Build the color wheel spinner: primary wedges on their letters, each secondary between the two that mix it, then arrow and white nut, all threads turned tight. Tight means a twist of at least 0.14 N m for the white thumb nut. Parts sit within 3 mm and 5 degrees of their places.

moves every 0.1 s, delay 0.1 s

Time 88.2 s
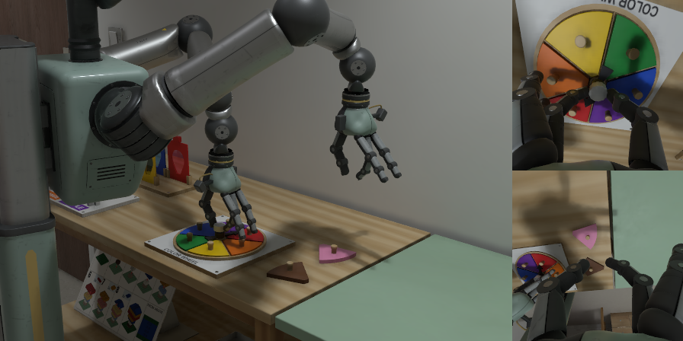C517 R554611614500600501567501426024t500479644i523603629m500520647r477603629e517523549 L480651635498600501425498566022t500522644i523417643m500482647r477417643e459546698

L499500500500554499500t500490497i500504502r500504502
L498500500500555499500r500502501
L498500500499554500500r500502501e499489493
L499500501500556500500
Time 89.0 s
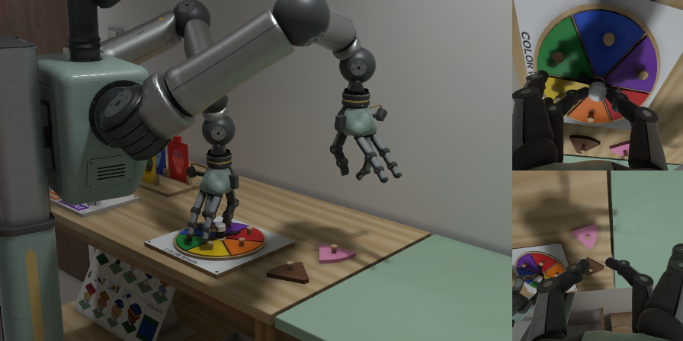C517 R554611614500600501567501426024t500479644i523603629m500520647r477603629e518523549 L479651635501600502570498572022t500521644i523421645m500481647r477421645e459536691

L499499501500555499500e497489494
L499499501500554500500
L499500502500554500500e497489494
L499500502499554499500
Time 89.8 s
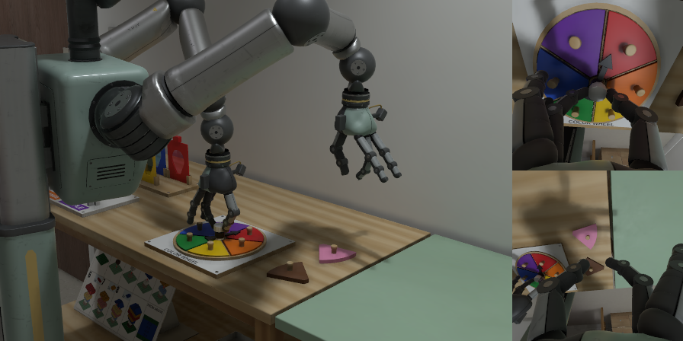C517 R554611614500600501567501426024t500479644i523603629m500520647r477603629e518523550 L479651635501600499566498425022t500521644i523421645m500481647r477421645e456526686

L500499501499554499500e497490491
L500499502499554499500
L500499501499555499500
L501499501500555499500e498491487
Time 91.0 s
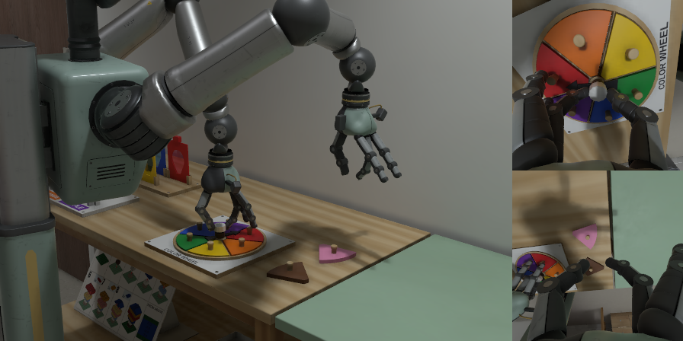C517 R554611614500600501567501426024t500479644i523603629m500520647r477603629e518523549 L479651635498600499408498462022t500522645i523421645m500482646r477421645e454519676

hold
Lt500495498m500507498
Lt500501500m500501500
L500499500500499499500m500499500
L499499500500497499500
L499500500501487499500t500500499m500499500
L499500500501475499500t500501500m500498500
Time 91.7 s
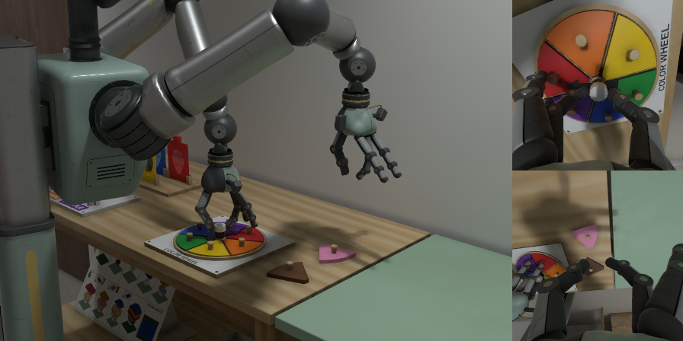C517 R554611614500600501567501426024t500479644i523603629m500520647r477603629e518523549 L480651635499600499409499458026t500524645i523421645m500480647r477421645e454519676

L498500500501462499500t500504500i500498499m500495500r500498499
L498500500501452500500t500506500i500488493m500493500r500488493e503508508
L498500500501447500500t500505500i500486492r500486492
L498499500501446500500t500502500i500484490m500497500r500485491
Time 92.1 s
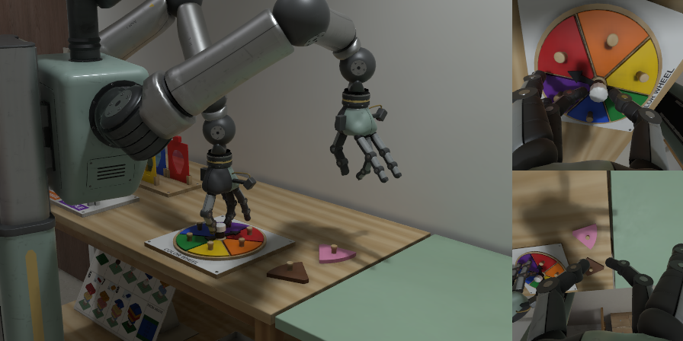C517 R554611614500600501567501426024t500479644i523603629m500520647r477603629e518523549 L480651635500600500450500413034t500528645i523416642m500476647r477416642e455521679

L498500500501447500500i500488492r500487491
L499500500501447500500t500499500i500490492r500490492e504510507
L499499501501447501500i500493494r500493494
L498499500501446501500
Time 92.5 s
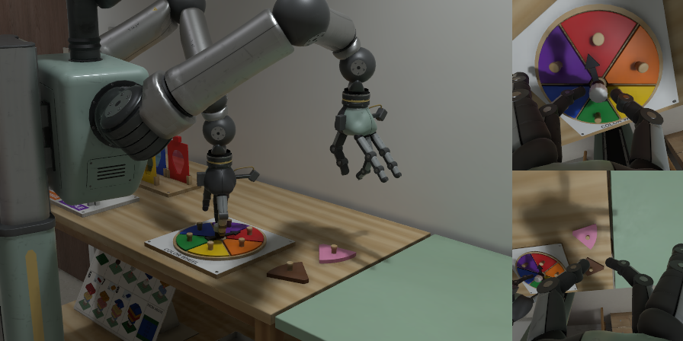C517 R554611614500600501567501426024t500479644i523603629m500520647r477603629e517523549 L479651635500600501528501404037t500529645i523401632m500474647r477401632e456526683

L498500500502446501500
L499500500501446500500e503512509
L499499500501446500500
L499499499501446501500
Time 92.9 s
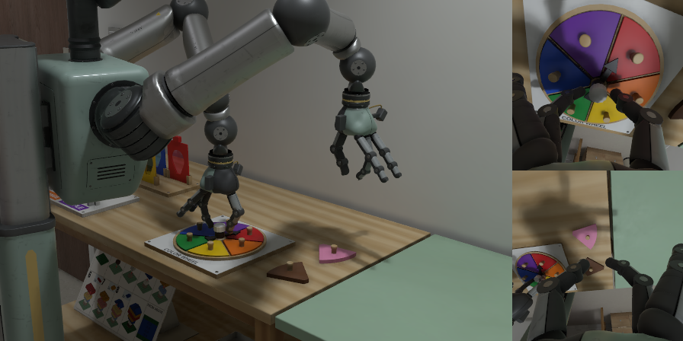C517 R554611614500600501567501426024t500479644i523603629m500520647r477603629e518523549 L479651636498600501589502455037t500529645i523398629m500474647r477398630e458531688

L499499500500446501500
L499499500500447501500i500499500e500512512
L498500500500446501500
L499500500500446501500
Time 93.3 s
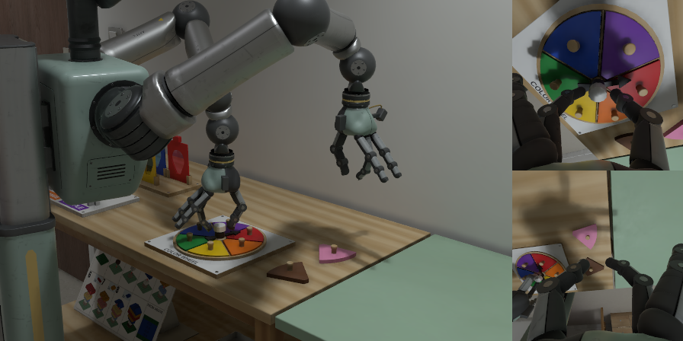C517 R554611614500600501567501426024t500479644i523603629m500520647r477603629e518523549 L479651635497600499594504533037t500529645i523397629m500474647r477398630e458536693

L499500500500447501500e499513512
L499499500500446501500
L499499500500447500500
L499499500500446500500e498510511
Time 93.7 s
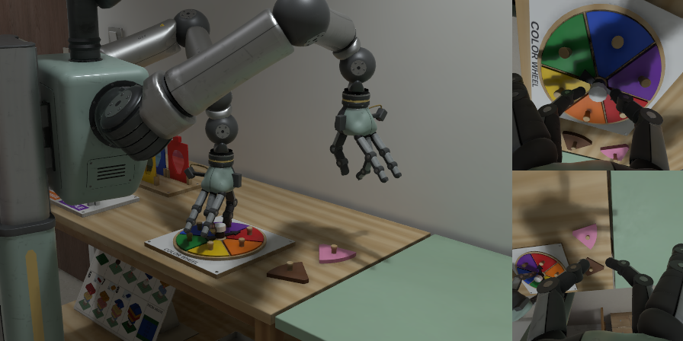C517 R554611614500600501567501426024t500479644i523603629m500520647r477603629e517523549 L479651635498600495541505591037t500529645i523397629m500474647r477398630e458542698

L499500501500446500500
L499499500499446500500
L498499500499446500500e499510506
L498499500500447500500
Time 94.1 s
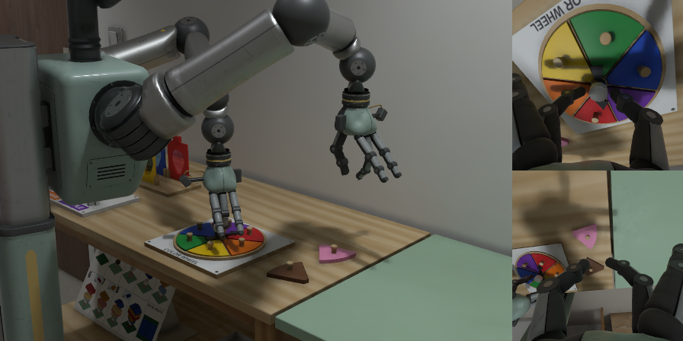C517 R554611614500600501567501426024t500479644i523603629m500520647r477603629e517523549 L480651635503600494462506592037t500529645i523397629m500474647r477398630e457547703

L499500500500454500500
L499500500500462499500
L499499500500478499500
L499499500500492500500
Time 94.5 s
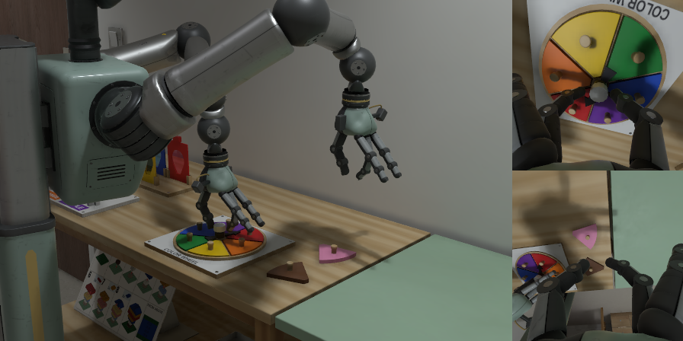C517 R554611614500600501567501426024t500479644i523603629m500520647r477603629e517523549 L480651635506600497415507552037t500529645i523397629m500474647r477398630e458550703

hold
hold
hold
L498500501500502500500t500497500m500504500
Lt500495500m500506500
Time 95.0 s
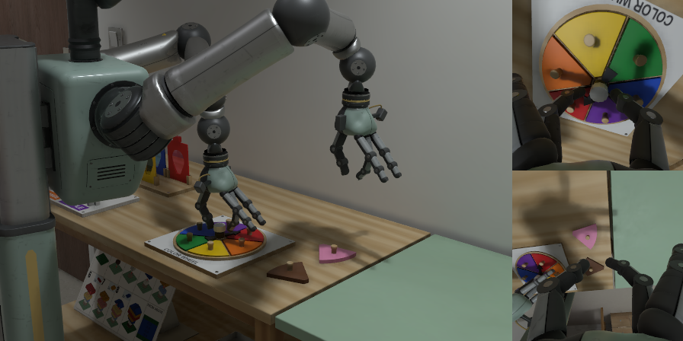C517 R554611614500600501567501426024t500479644i523603629m500520647r477603629e517523549 L480651635506600497413507550037t500529645i523397629m500474647r477398630e458551703

L498499500500501500500t500495500
L498499500t500495500m500506500
Lt500495500m500506500
L499500500500503500500t500495500m500506500
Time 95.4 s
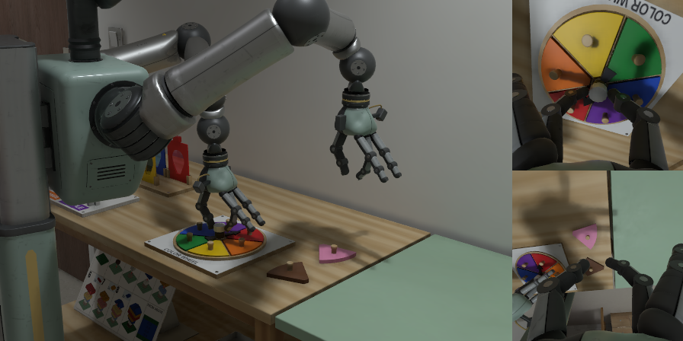C517 R554611614500600501567501426024t500479644i523603629m500520647r477603629e517523549 L479651635506600497414507551027t500524645i523397629m500479647r477398630e458551703

L499500500499513500500t500497499m500505498e498496501
L499500500499526500500t500493497i500503503m500512495r500503503
L499500501500541499500t500488496i500506505m500519492r500506505
L499499501500552499500t500488496i500506505m500519492
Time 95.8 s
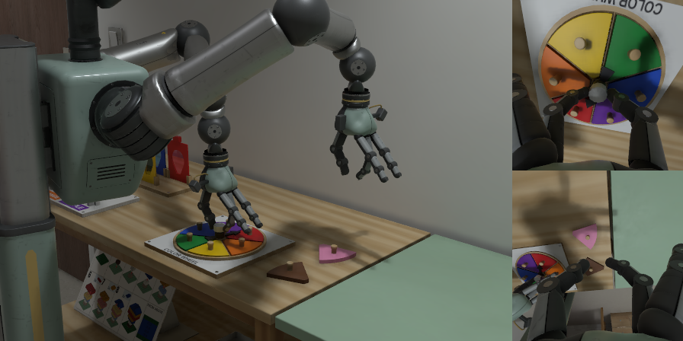C517 R554611614500600501567501426024t500479644i523603629m500520647r477603629e517523549 L479651635505600495426507567023t500522645i523398629m500481647r477398630e457549703

L499499500499557500500t500487496i500506505m500520492r500506505e498491498
L499499500499559500500t500488496i500506505r500506505
L499498500499558499500i500506505r500506505
L499498500499558499500i500507505r500506504e502489489
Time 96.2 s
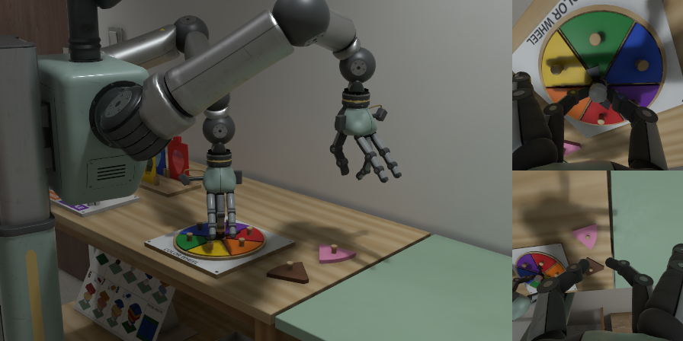C517 R554611614500600501567501426024t500479644i523603629m500520647r477603629e517523549 L479651635500600493500507600021t500521644i523404635m500482646r477405635e457546702

L499498500500560499500
L499499500500559499500e503485485
L499499500499558500500
L499498500499559500500i500502501r500497498
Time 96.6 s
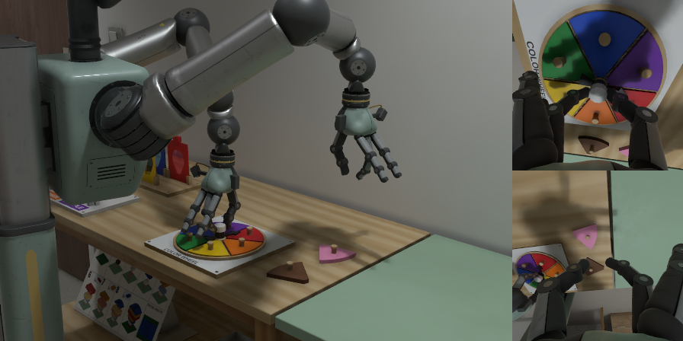C517 R554611614500600501567501426024t500479644i523603629m500520647r477603629e517523549 L479652635495600496576507564021t500521645i523411640m500482646r477414642e458540697

L499499501499559500500e502484481
L499499500500559500500i500502501
L498498500500558499500i500503502
L498498501499559499500
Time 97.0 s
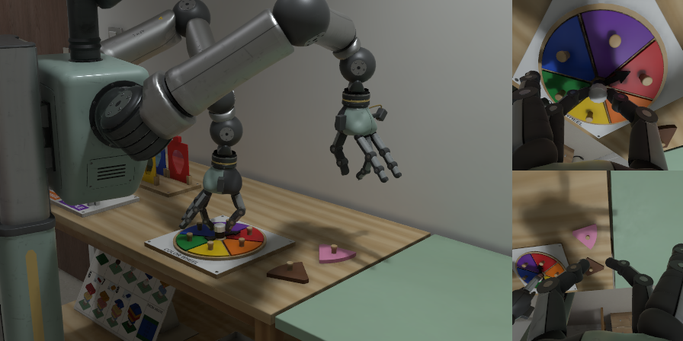C517 R554611614500600501567501426024t500479644i523603629m500520647r477603629e517523549 L479652635493600501598507482021t500521645i523413641m500482647r477415642e459534689

L498499501499559500500e498484482
L499498501500558500500
L499498501500558500500i500500499
L499498501499559500500
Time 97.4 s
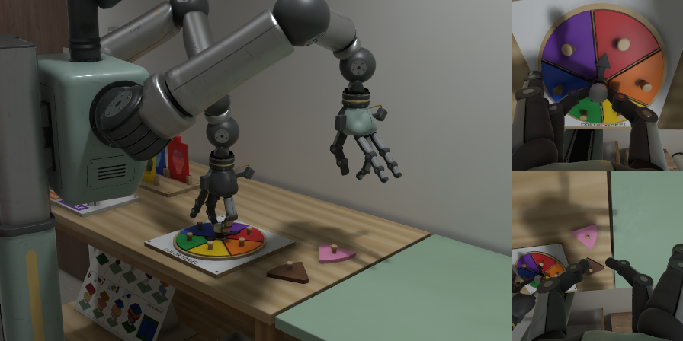C517 R554611614500600501567501426024t500479644i523603629m500520647r477603629e517523549 L479652635497600506548507413021t500521645i523415643m500483646r477414642e458527681

L498498501499559500500i500500499m500519492e495486487
L498498501499558499500i500504502
L498499500499559499500i500506503
L498499500500557499500e497498504
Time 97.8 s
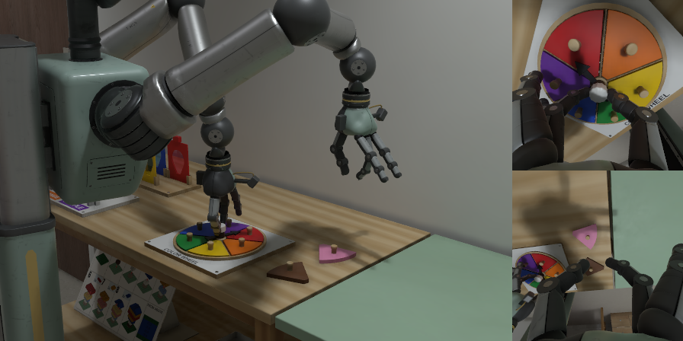C517 R554611614500600501567501426024t500479644i523603629m500520647r477603629e518523550 L479652635503600506463507407021t500522645i523416642m500483646r477414642e456522675

L498498501500550500500
L498498501500539500500
L498499501500522500500
L498498500500508500500
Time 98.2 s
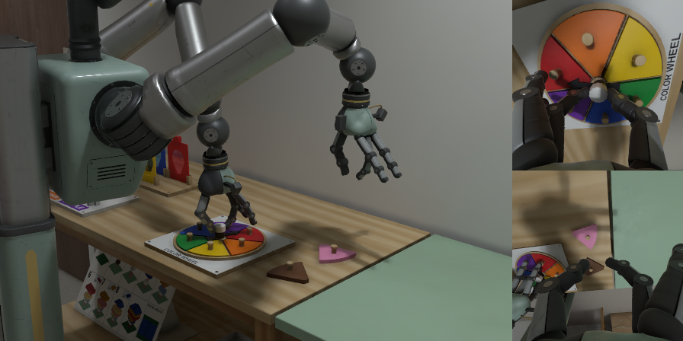C517 R554611614500600501567501426024t500479644i523603629m500520647r477603629e517523549 L479652635506600503411507456021t500521645i523421645m500483646r477414642e455520676

hold
hold
Lt500490497i500501500m500514495r500498499
L498498501500499500500t500497499m500505498r500499500
Lt500501500i500499500m500499500
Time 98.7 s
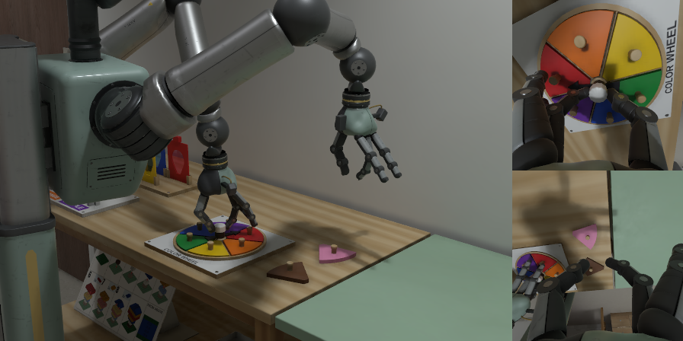C517 R554611614500600501567501426024t500479644i523603629m500520647r477603629e517523549 L479652635506600503408507463021t500521645i523422645m500483647r477414642e454520676

L499499501500497500500i500499500
L499499501500488500500t500501500
L499499500500476500500t500501500m500500499r500499500
L499499500500462500500t500503500i500499499m500497500r500498499
